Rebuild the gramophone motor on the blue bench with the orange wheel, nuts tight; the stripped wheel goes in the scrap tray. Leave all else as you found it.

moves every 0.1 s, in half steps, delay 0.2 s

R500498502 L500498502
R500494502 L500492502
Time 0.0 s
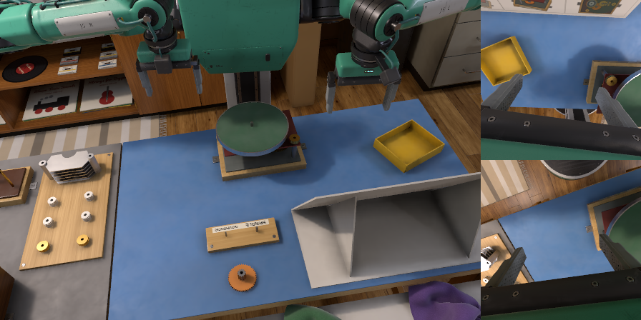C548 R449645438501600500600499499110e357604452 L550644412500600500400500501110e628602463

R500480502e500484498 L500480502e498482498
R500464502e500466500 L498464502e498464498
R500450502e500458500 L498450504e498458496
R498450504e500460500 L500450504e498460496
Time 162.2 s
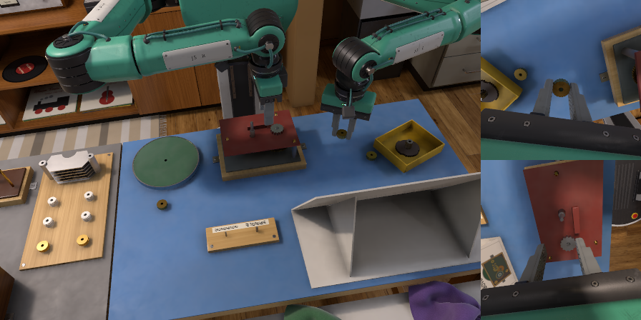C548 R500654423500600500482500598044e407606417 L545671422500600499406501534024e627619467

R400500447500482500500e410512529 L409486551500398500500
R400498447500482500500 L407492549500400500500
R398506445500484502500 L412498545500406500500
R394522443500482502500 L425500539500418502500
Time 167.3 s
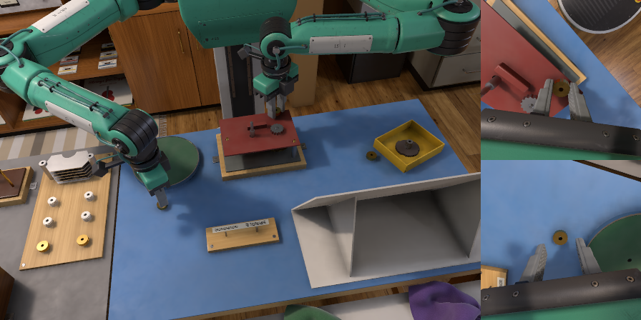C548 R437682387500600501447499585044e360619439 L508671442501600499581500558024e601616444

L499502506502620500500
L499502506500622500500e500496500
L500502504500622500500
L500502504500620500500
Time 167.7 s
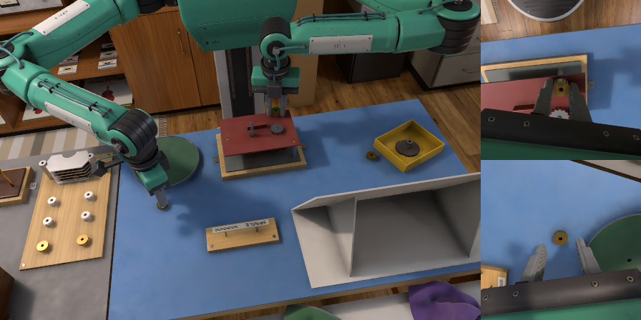C548 R437681387500600501447500585044e360621439 L508671442500600500596499473024e601616444

L501502504502612500500
L501502504502572500500
L501502504500518500510
L501500504500456500500
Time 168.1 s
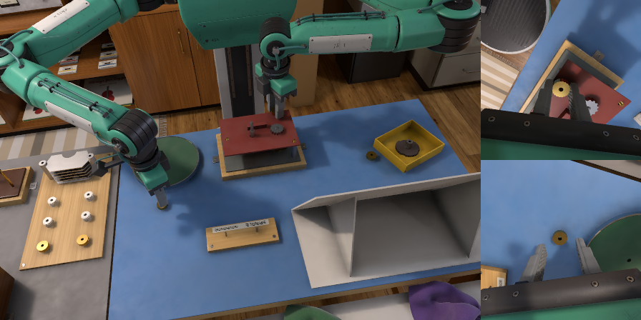C548 R437681387500600501447499585044e360620439 L508671442500600500542500409024e601615444

L501500504500406500500e502500500
L502496502500384500500
L500496502500382500500
L500498502500382500500
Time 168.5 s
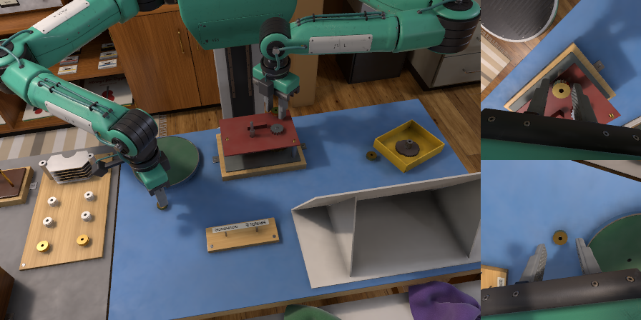C548 R437681387500600501447500585044e360620439 L508671442500600500584500446034e601615444

L502500502500380500500e498498500
L502500502500380500500
L502498502500382500500
L500496502498380500500
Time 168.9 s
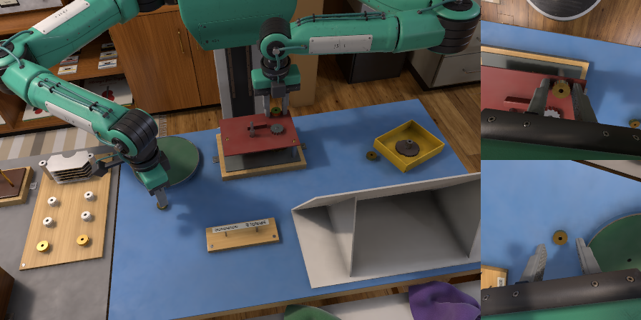C548 R437682387500600501447500585044e360621439 L508671442500600500595500532034e601615444

L500498502498380498500
L502500502500382500500
L502500502500382500500
L502498502500380500500e498498500
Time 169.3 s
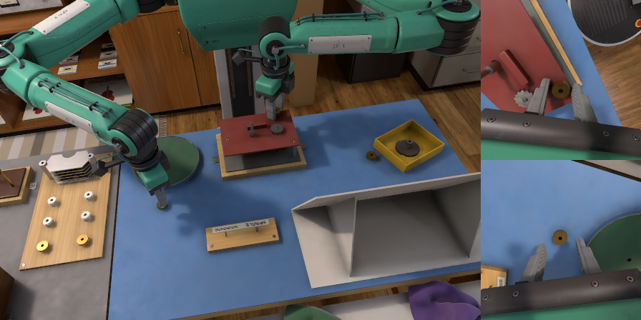C548 R437681387500600501447500585044e360621439 L508671442501600500544500590034e601616444

L500498502500380500500
L502498502500380500500
L502500502498380500500
L502500502498380500500
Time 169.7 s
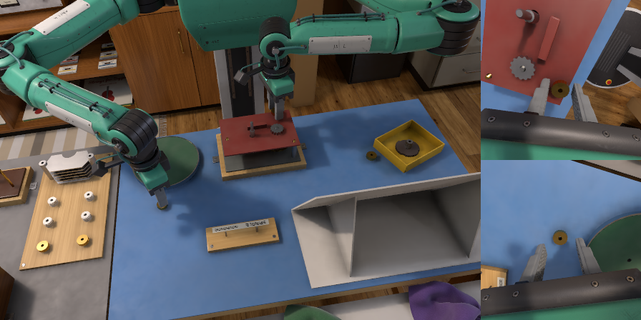C548 R437681387500600501447500585044e360621439 L508671442501600500458500591034e601616444

L500498502500382500500
L500498502500382500500
L500500502500380500500e500500500
L502500502498380500500
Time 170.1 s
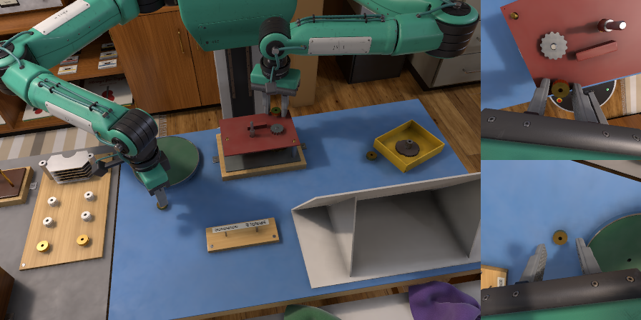C548 R437681387500600501447500585044e360621439 L508671442501600500401501513034e601618444

L502498502498380500500
L501498504498380502500
L502498502500390502500
L502500502500432500500
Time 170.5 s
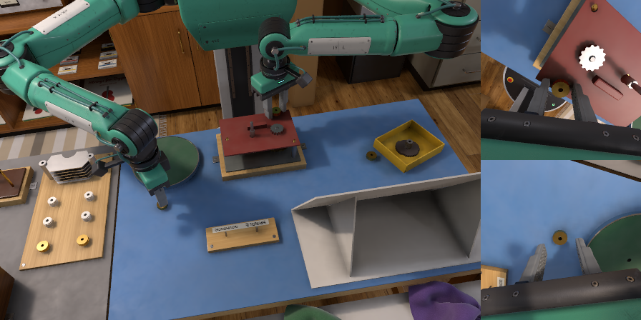C548 R437681387500600501447500585044e360621439 L508671442501600500421501438034e601618444

L500500502500482500466
L500498502500546500500e502494500
L502498502500594500500
L502498502500616500500
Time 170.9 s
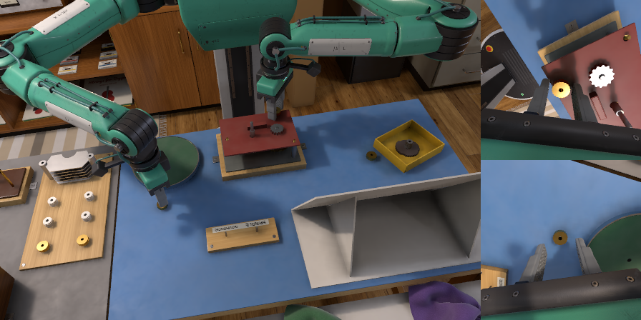C548 R437681387500600501447500585044e360621439 L508671442500600500448500415034e601619444

L502500502500620500500
L500500502500620500500e502496500
L500500502500618500500
L500500502502620500500
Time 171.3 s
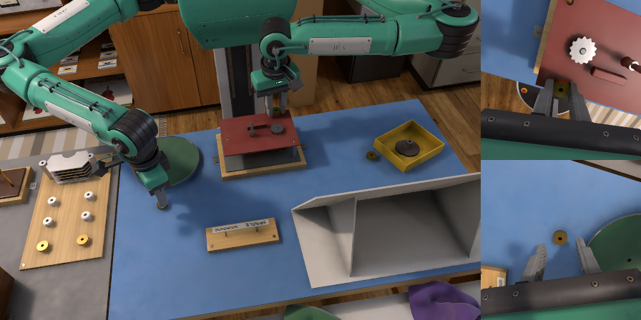C548 R437681387500600501447499585044e360620439 L508671442501600500400501495022e601618444

L500500502502620500500
L500500502500620500500
L500500502500618500500e500492498
L500500502502620500500
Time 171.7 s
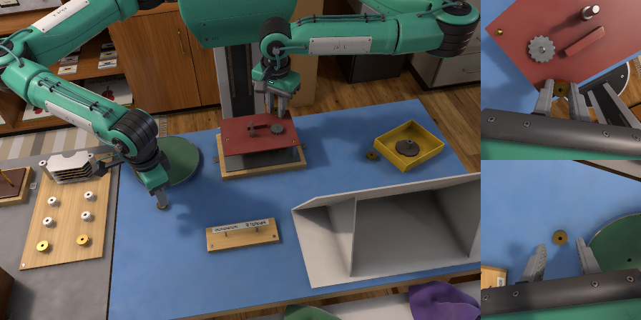C548 R437682387500600501447499585044e360619439 L508671442501600500426501567022e601617444

L500500502502620500500
L500500502500620500500
L500500502500620500500e500496500
L500500502502620500500
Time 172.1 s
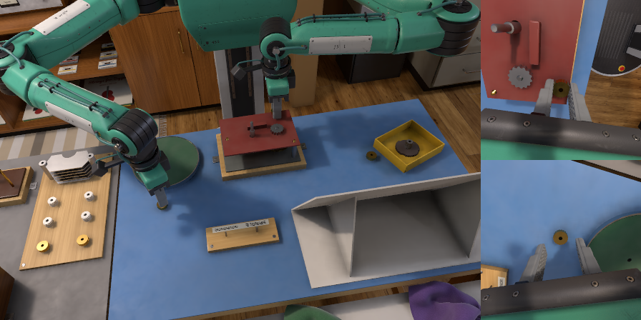C548 R437681387500600501447500585044e360621439 L508671442501600500506500600022e601616444

L500500504502620500500
L500500504502620500500
L500500504502618500500e502498500
L500498504502618500500
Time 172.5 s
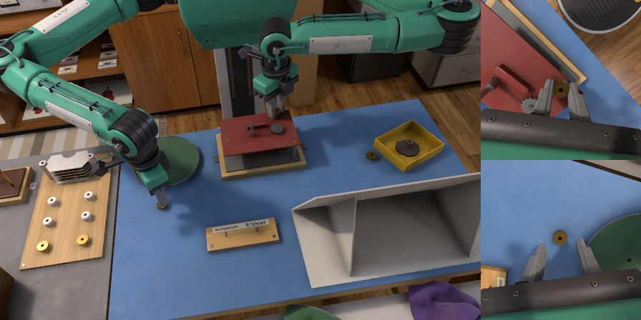C548 R437682387500600501447499585044e360620439 L508671442500600499588500548022e601616444

L500498504500620500500
L500498504500620500500
L500498504502620500500e498492498
L500498504500620500500
